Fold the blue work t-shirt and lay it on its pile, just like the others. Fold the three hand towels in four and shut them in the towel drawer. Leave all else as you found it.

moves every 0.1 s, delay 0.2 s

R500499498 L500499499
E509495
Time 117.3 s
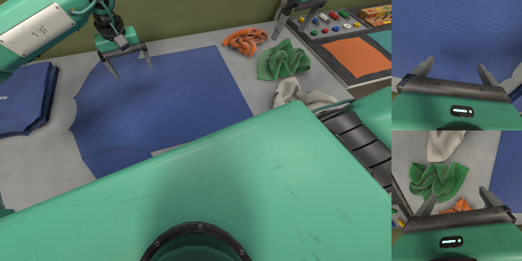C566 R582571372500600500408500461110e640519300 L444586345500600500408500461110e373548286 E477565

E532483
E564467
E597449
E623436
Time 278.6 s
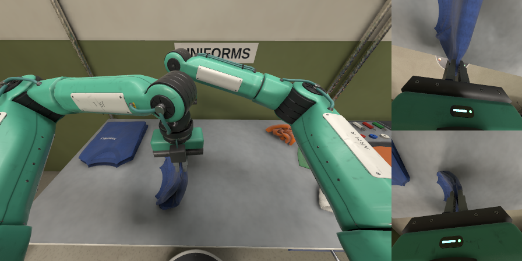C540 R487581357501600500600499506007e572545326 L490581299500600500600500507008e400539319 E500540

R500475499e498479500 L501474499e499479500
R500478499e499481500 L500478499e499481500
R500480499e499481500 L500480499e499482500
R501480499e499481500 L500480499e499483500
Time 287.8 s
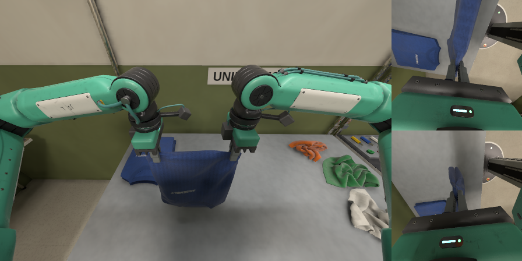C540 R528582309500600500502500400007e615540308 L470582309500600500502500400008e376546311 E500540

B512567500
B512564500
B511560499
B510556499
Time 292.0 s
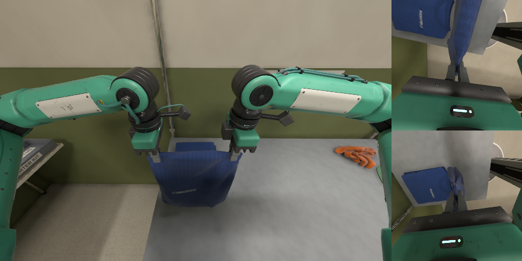C540 R528582309500600500502500400007e619540308 L471582309500600500502500400008e380546310 E500540

R501500517 L501501516
R500501517 L501501516
R500501515 L500502515
R500503514 L500503515
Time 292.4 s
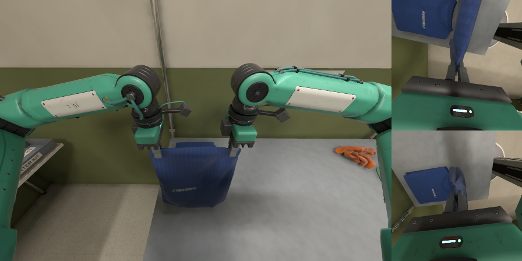C540 R528582315500600500502500400007e619542308 L471582315500600500502500400008e381547311 E500540

R500505514 L500505514
R500508514 L500507514
R501509514 L500509513
R501510513 L500510513
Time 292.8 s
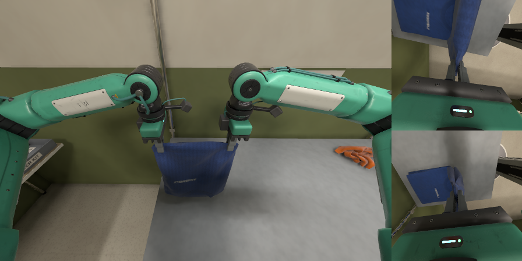C540 R528584322500600500502500400007e618544309 L471584322500600500502500400008e381550312 E500540

R500510513 L500510513
R500509513 L500509513
R500508514 L500508513
R500509513e498503502 L500508513
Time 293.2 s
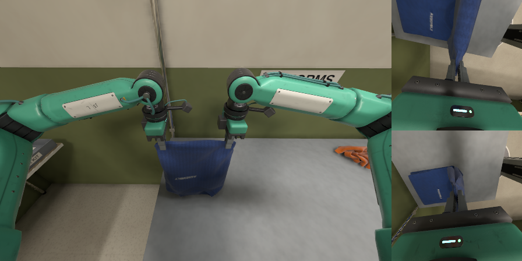C540 R528589328500600500502500400007e618547310 L471589328500600500502500400008e381553312 E500540

R500509513 L500509513
R500508513 L500509513
R500509513 L500509513
R500510513 L500509513
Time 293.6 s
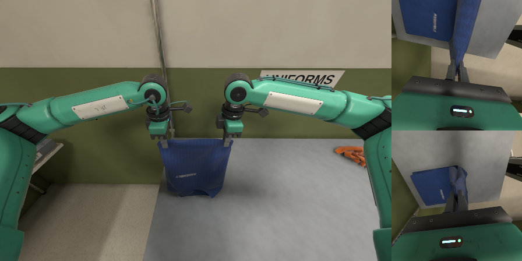C540 R528593334500600500502500400007e617549311 L471593334500600500502500400008e382555313 E500540

R500510513 L500510512
R500510512 L500510512
R500510512 L499510512
R500510511 L499510512
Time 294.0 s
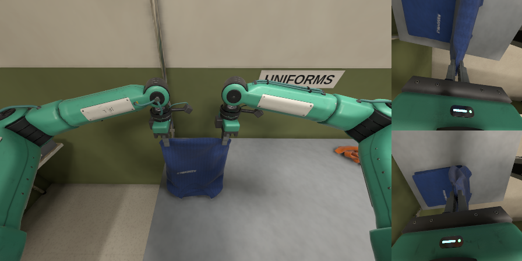C540 R528598341499600499502499400007e616552312 L471597340500600500502500400008e383558314 E500540

R500511511 L500511511
R500511511 L500511511
R501511512 L500511511
R500511511 L500511511
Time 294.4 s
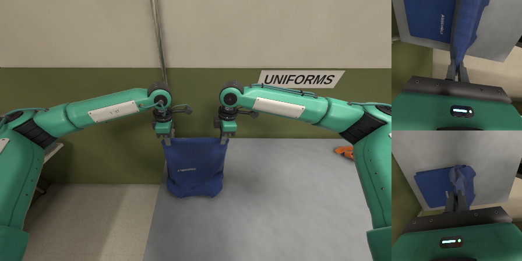C540 R528603346499600500502500400007e614555313 L471602346500600500502500400008e384560314 E500540

R500512511 L500512511
R500512510 L500512511
R500512510 L500512510
R500512510 L500512510e505502503
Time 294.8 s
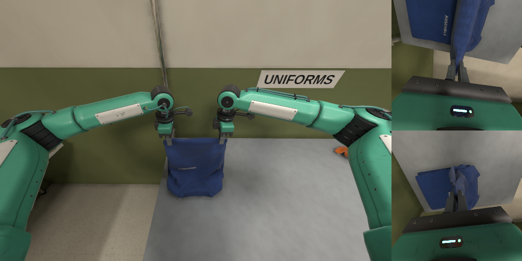C540 R528608351499600499502499400007e613558314 L471608351500600500502500400008e386563315 E500540

R500512510e494504503 L500512510e505503502
R500511509 L500511509
R500506506 L500507505
hold
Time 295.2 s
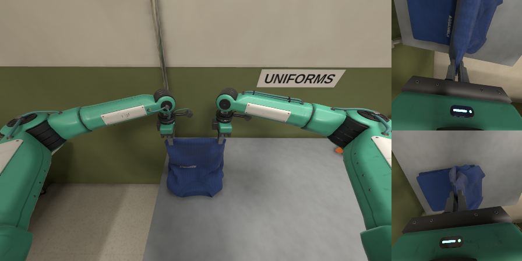C540 R528614356499600499502499400007e611560315 L471614356500600500502500400008e387565316 E500540

R500499499
hold
hold
hold
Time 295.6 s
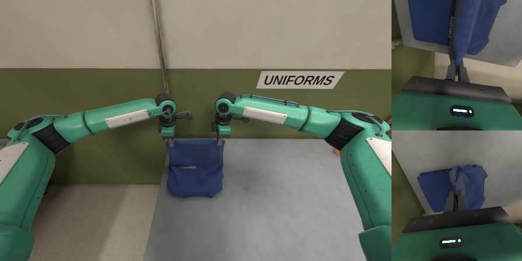C540 R528616357499600500502500400007e611561315 L471616357500600500502500400008e387566316 E500540

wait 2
L500498499
hold
L500499499
hold
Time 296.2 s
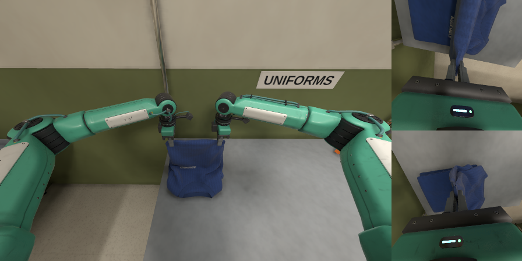C540 R528616357499600500502500400007e611561315 L471616357500600500502500400008e387566316 E500540

hold
L500499499
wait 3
R500499500 L500500500
R500504504 L500505504
R500510510 L500510509
R500513513 L499513512
R501513513 L499513513
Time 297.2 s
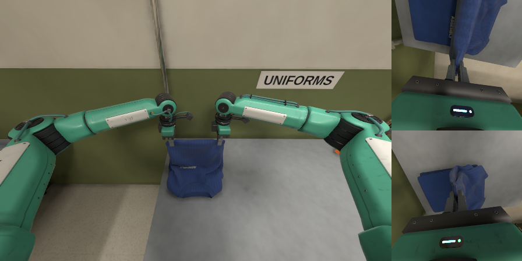C540 R528618359499600500502500400007e610563316 L471618359500600500502500400008e388567317 E500540

R501513512 L500513513
R500513512 L500513512
R500513512 L500513512
R500513512 L499513512
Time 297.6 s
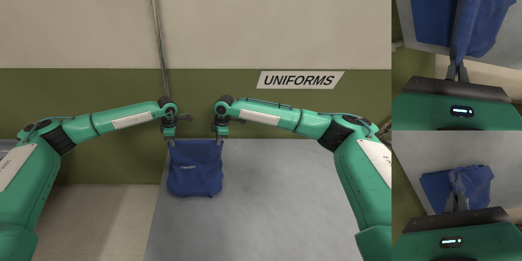C540 R528624365499600499502499400007e607566317 L471624365500600500502500400008e391570317 E500540

R500513512 L499513512
R500512513 L500513512
R500512513 L500513513
R501512512 L500512513
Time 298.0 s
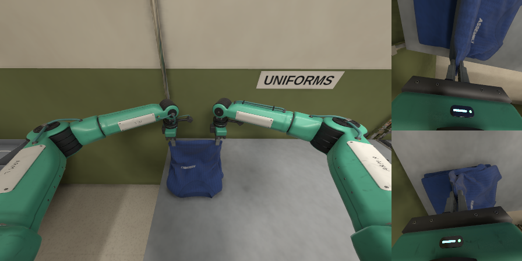C540 R528630371499600499503499400007e604569318 L471630371500600500502500400008e394573318 E500540

R501513512 L500512512
R500512512 L500513512
R500512512e486504506 L500513512
R500513513 L499513512
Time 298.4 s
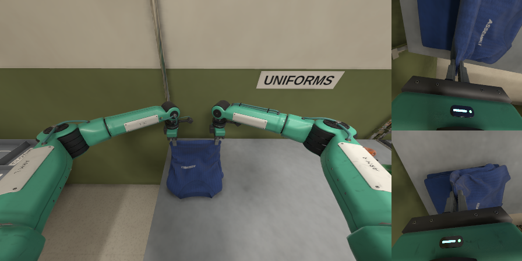C540 R528636377499600499503499400007e601572320 L471636377500600500502500400008e397576320 E500540

R500513512 L499513512
R501513512 L500513512
R501512513 L500512513
R500512512 L500512513
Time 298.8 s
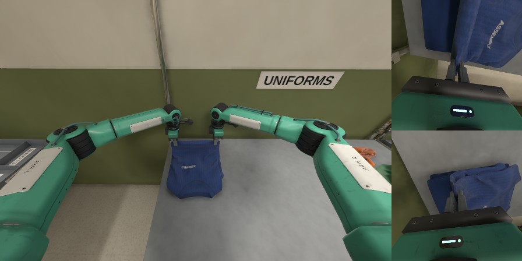C540 R528642383499600499503499400007e597575321 L471642383500600500502500400008e401578321 E500540

R500513512 L500513512
R500513512 L500513512
R500512512 L500513512
R500512512 L500512513
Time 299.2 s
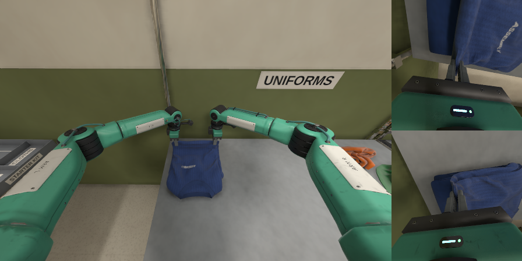C540 R528648389499600499502499400007e591578322 L471648389500600500502500400008e406581322 E500540

R500513512 L500512513
R501513512 L499512513
R501512513 L500512512
R500512513 L500512512
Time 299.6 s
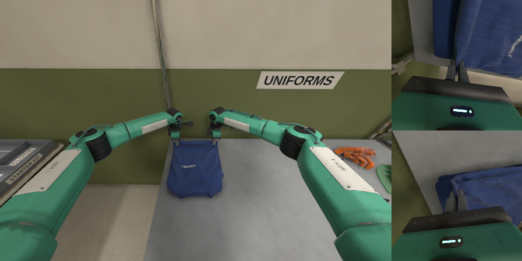C540 R528654395499600499503499400007e585581323 L471654395500600500502500400008e413584323 E500540

R500512512 L500512512
R500512512 L499512513
R501512513 L500512513
R501511512 L500511512
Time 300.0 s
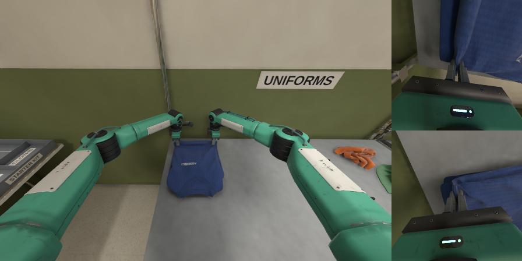C540 R528660401499600499502499400007e577585324 L471660400500600500502500400008e420586324 E500540

R500507507501501499500 L500507507
hold
hold
hold
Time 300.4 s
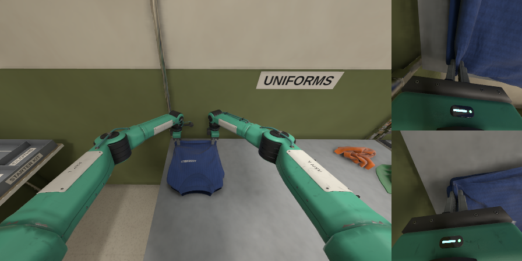C540 R528663406500600500502500400008e570586325 L471663405500600500502500400008e427588325 E500540

hold
hold
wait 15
R500501500501500500519 L499502500501500501519
R500499501500499500500 L500499502
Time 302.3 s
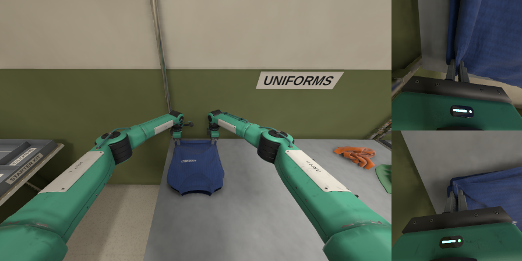C540 R528663406500600500502500400008e569586325 L471663406500600500502500400008e427588325 E500540

R501495503500500500525 L500495504500500500521
R500482507 L500482508
R501471509501500500503 L500471509500500500503
R502464502 L498464502501500500500
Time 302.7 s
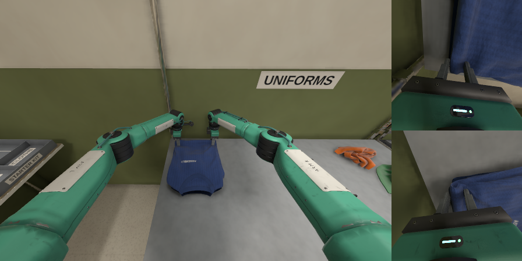C541 R528661407500600499502499400035e568585324 L471661407500600500502500400036e429586325 E500540

R505463492e519480503 L495464492
R507465485 L492465485
R508467480 L493468480
R509470475 L492470475
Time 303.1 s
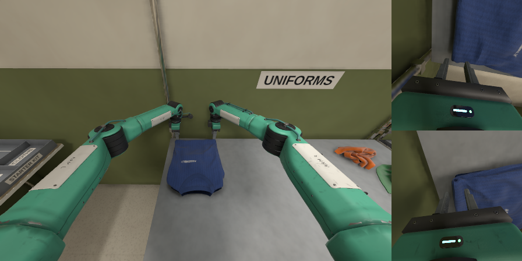C540 R530646406500600500502500400038e577576326 L469646406500600501502501400039e421579326 E500540

R510472471 L491472471
R510474467 L490474468
R511475466e533487490 L490475466
R512476466 L489476466
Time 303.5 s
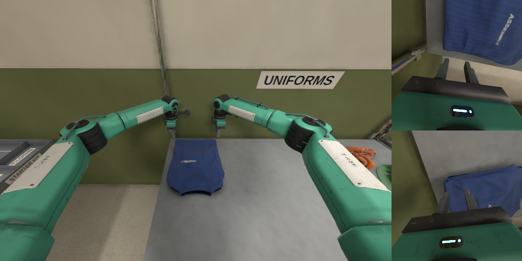C540 R534634394500600500502500400038e594571322 L465634395500600501502501400039e405573323 E500540

R513478467 L489479467
R514480469 L489481469
R515482470 L489482470
R516483470 L489482470
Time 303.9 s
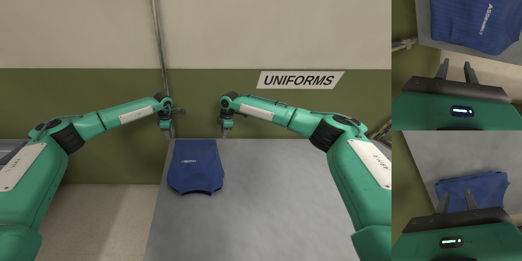C540 R540624381500600501502501400038e608566317 L460625381500600501502501400039e391570318 E500540

R516482470e525491485 L488482470499501500500
R518482470500501500500e525489484 L488483470
R519484470 L488484470
R520485470 L488484469
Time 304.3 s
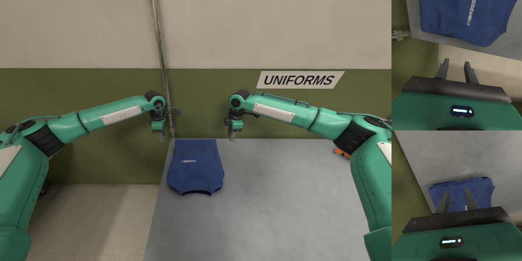C540 R547617368500600501502501400038e620561309 L455617369500600501501501400039e381566312 E500540

R522486469 L487485469
R523486469 L486486470
R524486469499501500500 L486487469
R524488470 L486488468499501500500
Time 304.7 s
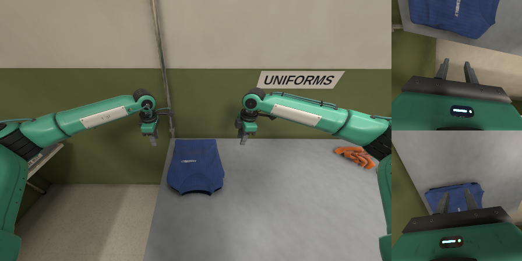C540 R556611355500600501501501400038e632559300 L450611356500600501501501400039e372564305 E500540

R525489469 L485489469
R527491469 L485491469
R526492471e521496471 L486492470e484494482
R516495481 L491495481
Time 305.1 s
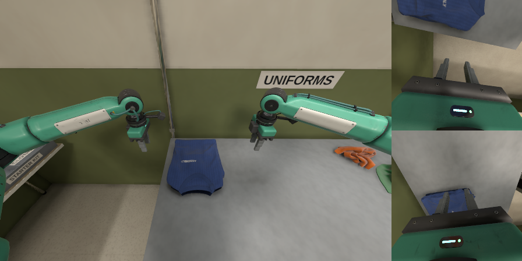C540 R567607342500600500500500400038e642559287 L443607343500600500500500400039e363563297 E500540

hold
hold
hold
hold
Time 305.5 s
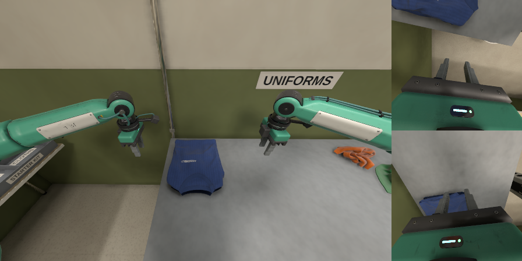C540 R571606338500600500500500400038e646558283 L441606339500600500500500400039e360562294 E500540

L500498497
R500498497 L500498496
R500498498 L500498497
hold
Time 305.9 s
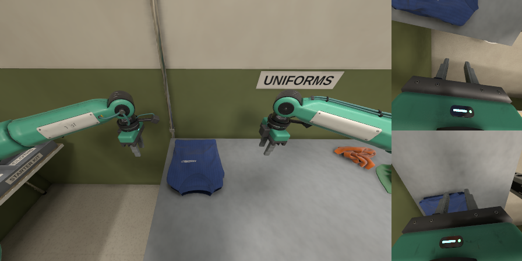C540 R571606338500600500500500400038e646558283 L441606338500600500500500400039e360562294 E500540

hold
hold
hold
R489513502 L504513502501500500503
R478527506 L508527505
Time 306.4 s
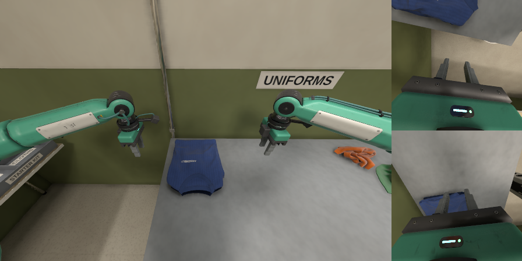C540 R571606338500600500500500400038e646558282 L441606338500600500500500400039e360562294 E500540

R473534509 L510534507
R474534509 L510534507
R477534506 L509534505
R479534504501500500497e484512518 L509534503
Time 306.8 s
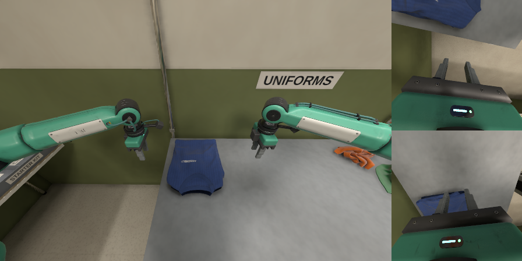C540 R563617341500600499500499400038e640563291 L445617340500600500500500400042e363568297 E500540

R481535504501500500497 L508534503500501500503
R482535504 L508535504e509514507
R485536504 L508536503
R487536502 L507536502
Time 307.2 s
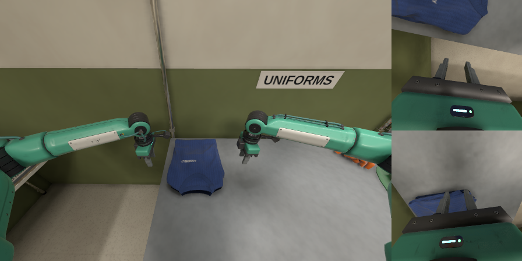C540 R554632344500600500500500400035e633569298 L448632343499600500499500400045e367574300 E500540

R489537501 L507536501
R490537500 L506536500
R492537500 L506537499
R494538499 L505538499
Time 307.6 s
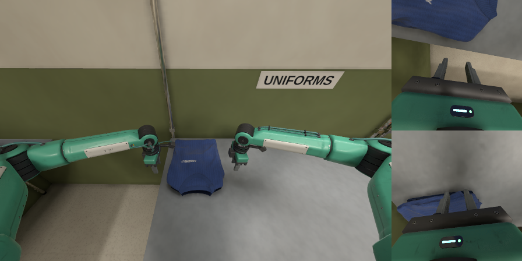C540 R548648345500600500500500400035e628577302 L451649344499600500499500400045e370582301 E500540

R495539499e490517504 L505539499
R496537499 L504537499
R498523499 L502523499
hold
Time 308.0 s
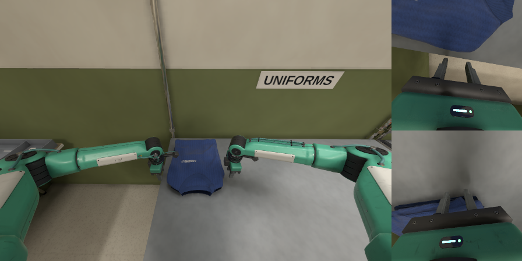C540 R546665345500600500500500400035e624585303 L454666344499600500499500400045e374590302 E500540

hold
hold
hold
hold
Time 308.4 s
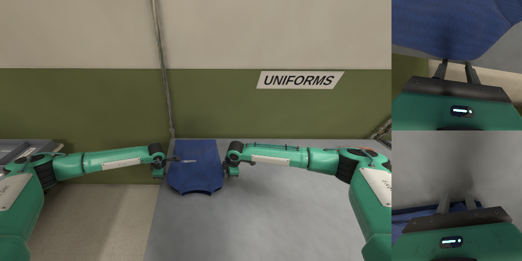C540 R545669345500600500500500400035e623586303 L454670344499600500499500400045e375591302 E500540

L500499500
R500500501 L500500501
L500500501
hold
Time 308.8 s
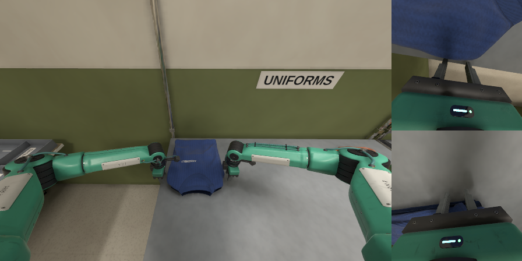C540 R545670345500600500500500400035e623586303 L454670345499600500499500400045e375591302 E500540

hold
hold
R499499499 L502499499
R497499499 L504499499
R495498498 L505498499
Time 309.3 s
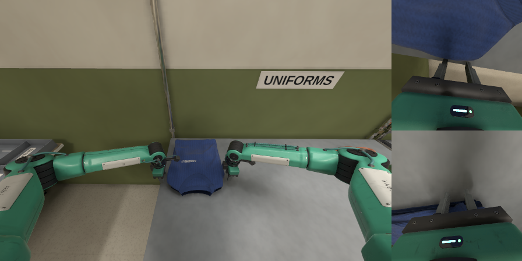C540 R545670346500600500500500400035e623586303 L454670345499600500499500400045e375591302 E500540

R494498498 L505498499
R494498499 L505498498
R494499499 L505499498
R494499499 L506499498
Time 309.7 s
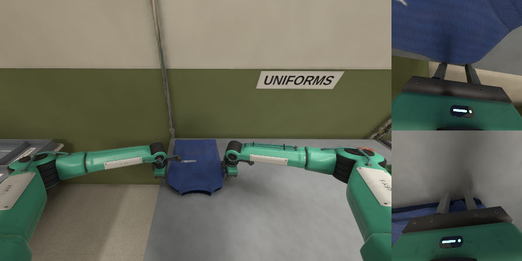C540 R543669345500600500500500400035e622587304 L456669345499600500499500400045e376591303 E500540

R494499498 L506499499
R494498498 L506498499
R494498499 L505498498
R494499499 L505498498
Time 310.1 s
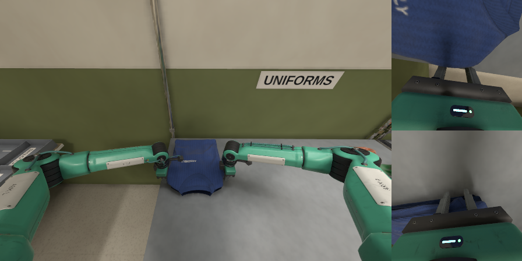C540 R540669345500600500500500400035e620587305 L459669344499600500499500400045e378592304 E500540

R494499499 L505499499
R494499498500500500497 L506499499
R495498499500500500509 L506499498e504498504
R497498499
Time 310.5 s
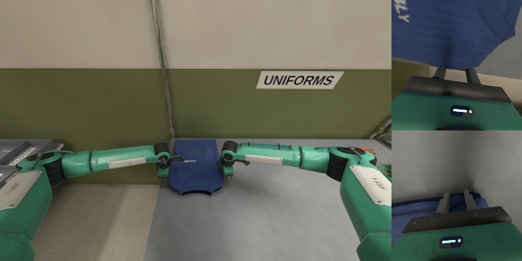C540 R538669345500600500500500400032e618588307 L461669344499600500499500400045e380592305 E500540

hold
L500499499
hold
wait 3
L500499499
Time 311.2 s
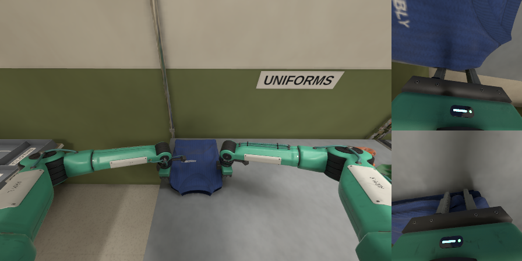C540 R537669345500600500500500400034e618588307 L462669344499600500499500400045e380592306 E500540

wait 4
R516496499 L484495499
R531490498 L469489498
R531478495e525483485 L470478496
R522467492 L478467495
R517459491 L484459494
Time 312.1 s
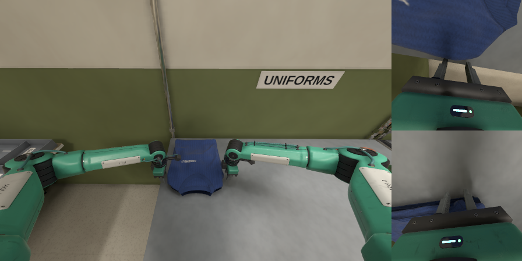C540 R546664344500600500500500400034e626584302 L453664343500600500499500400045e373588301 E500540

R514455489 L486455492
R514455488 L487455490
R514457487 L486458489
R514459486e515480487 L485460488
